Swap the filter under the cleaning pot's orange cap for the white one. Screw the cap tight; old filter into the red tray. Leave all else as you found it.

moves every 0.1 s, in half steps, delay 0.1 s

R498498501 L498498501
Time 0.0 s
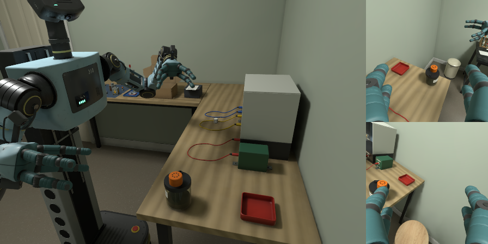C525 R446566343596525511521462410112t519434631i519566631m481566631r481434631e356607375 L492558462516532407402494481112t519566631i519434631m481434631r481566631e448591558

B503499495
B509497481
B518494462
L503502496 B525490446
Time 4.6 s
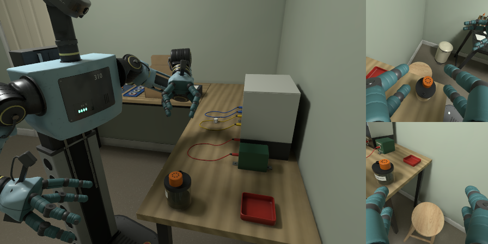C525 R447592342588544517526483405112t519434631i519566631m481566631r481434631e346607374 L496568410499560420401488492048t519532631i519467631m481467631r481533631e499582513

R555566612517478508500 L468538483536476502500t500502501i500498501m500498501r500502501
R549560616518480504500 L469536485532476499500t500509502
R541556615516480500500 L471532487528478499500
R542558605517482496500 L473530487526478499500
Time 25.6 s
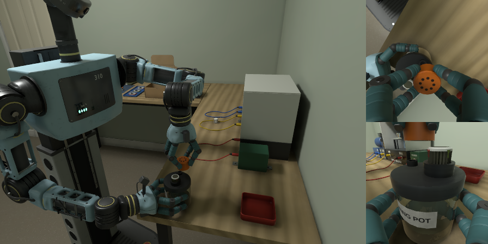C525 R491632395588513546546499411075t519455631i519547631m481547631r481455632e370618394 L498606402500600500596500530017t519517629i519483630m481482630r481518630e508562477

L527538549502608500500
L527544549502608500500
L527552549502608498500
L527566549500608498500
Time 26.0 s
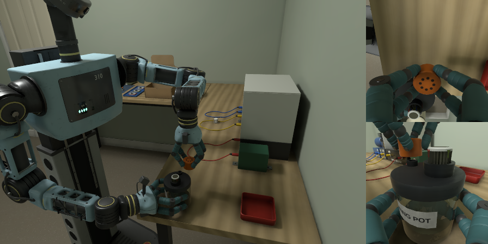C525 R491632395588513546546499411075t519455631i519547631m481547631r481455632e370618394 L503612410500600500594500467017t519517629i519483630m481482630r481518630e509563486

L527580547500604500500
L522590538500586500500
L515592528500562500500
L507574515500534498500
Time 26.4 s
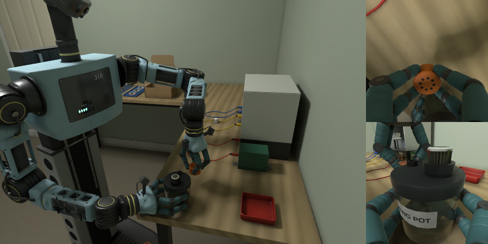C525 R491632395588514546546499411075t519455631i519547631m481547631r481455632e370618394 L508627418500600500554500416017t519517629i519483630m481482630r481518630e508568495

L501552506498516498500t499489496i501521491m501521491r501479491
L500526502t500496499i500507498m500507498r500492498
Lt500501500i500499500m500499500r500501500
L498502500500500500500t500503500i500497500m500497500r500503500
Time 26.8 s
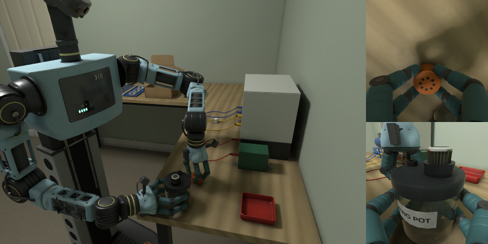C525 R491632395588513546546499411075t519455631i519547631m481547631r481455632e370618394 L509636420500600500545500411018t519517629i519483630m481482630r481518630e508570495

Lt500505500i500495500m500496500r500505500
Lt500509501i500491500m500492500r500508500
Rt500542491i501438477m501439477r501558478 Lt499510501i500491500m500492500r500508500
Lt499506501i500494500m500495500r500505500
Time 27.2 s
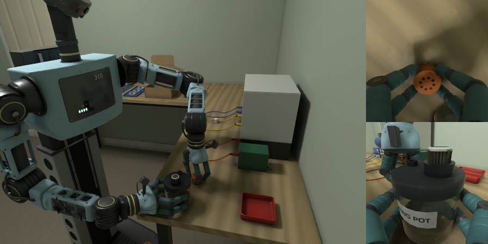C525 R491632395588513546546499411075t519455631i519547631m481547631r481455632e370618394 L509636420500600500545500411032t519524630i519476631m481476631r481525630e508570495

hold
Rt500543490i501438476m501438476r501559477 Lr500500501
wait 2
L498488500
L498474500
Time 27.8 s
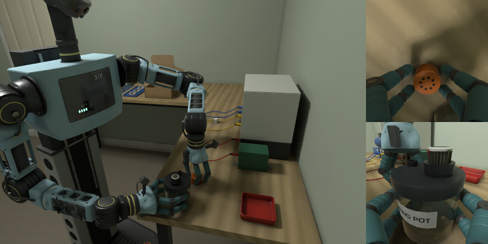C525 R491632395588513546546499411075t519455631i519547631m481547631r481455632e370618394 L509636420500600500545500411040t518528631i519472631m481472631r481528631e508570495

L496448498
L493424493500502500500
L480402478500506500500
L468394461500510500500
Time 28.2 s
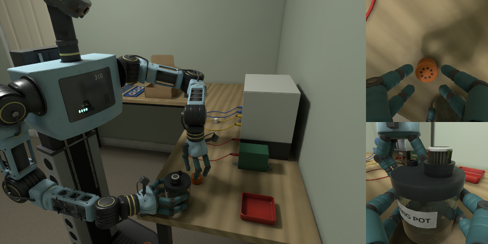C525 R491632395588513546546499411075t519455631i519547631m481547631r481455632e370618394 L508625418500600499544499410041t518528631i519472631m481472631r481528631e509566495

L452398439500514500500
L443410424502516500500
L433426411502518500500
L427444406500520500500
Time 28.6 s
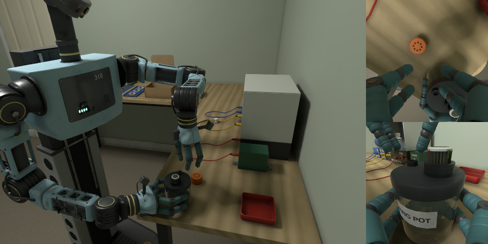C525 R491632395588513546546499411075t519455631i519547631m481547631r481455632e370618395 L499609407500600500536500407041t518528631i519472631m481472631r481528631e509561482

L429464408500520500500
L436480419498518500500
L452496441498514500500
L468508463
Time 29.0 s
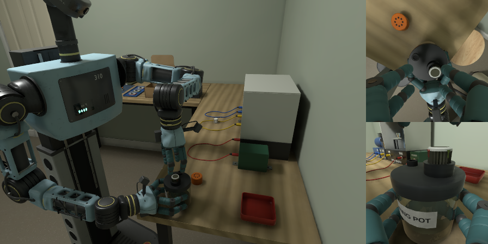C525 R491632395588513546546499411075t519455631i519547631m481547631r481455632e370618395 L488604392500600500525500403041t518528631i519472631m481472631r481528631e505558466

hold
L494506495
L498502500500500500500
hold
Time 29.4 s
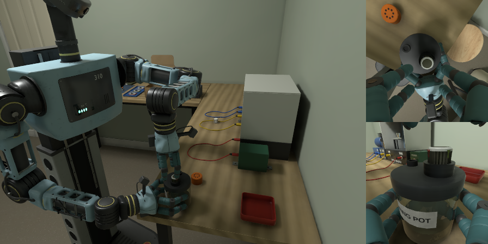C525 R491632395588513546546499411075t519455631i519547631m481547631r481455632e370618394 L486606390500600500524499403041t518528631i519472631m481472631r481528631e504559464

hold
L500506502
L500514502
L498526502
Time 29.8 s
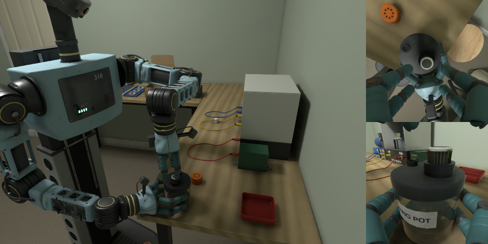C525 R491632395588513546546499411075t519455631i519547631m481547631r481455632e370618394 L486607390500600500524500403041t518528631i519472631m481472631r481528631e504559464

L498532502500500502500t500495501i500505501m500505501r500493500
L498530502t500489501i500511501m500511501r500487500
L500524502t500488500i500511500m500511500
L498514502t500494500i500507500m500505500r500494500
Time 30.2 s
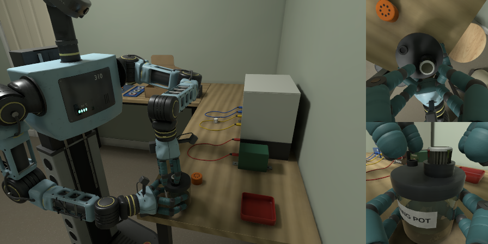C525 R491632395588513546546499411075t519455631i519547631m481547631r481455632e370618394 L486612390499600500524500403024t518520632i519479631m481480631r481519632e504562464

Lt500495500i500506500m500505500r500496500
Lt500491496i500513495m500513495r500487494
Lt500479490i500529485m500529485r500471484
Lt500473485i500538476m500536477r500464476
